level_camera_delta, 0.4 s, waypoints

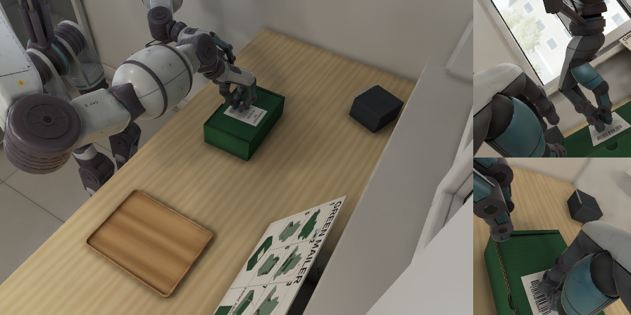R 21 823 878, 1 100 0, 97 -1 25, 0, tips 17 53 149, 34 63 155, 4 66 155. L -27 779 991, 64 67 -37, -58 74 33, 30, tips 21 -33 154, 30 -83 154, 6 -83 155. Base. Camera 928, 2 78 63, 100 -2 0

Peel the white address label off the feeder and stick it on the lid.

R492515505500500500500t504520493i498486494m501492496 L499501500500500500501t500500500i500500501m500501500 B500500500
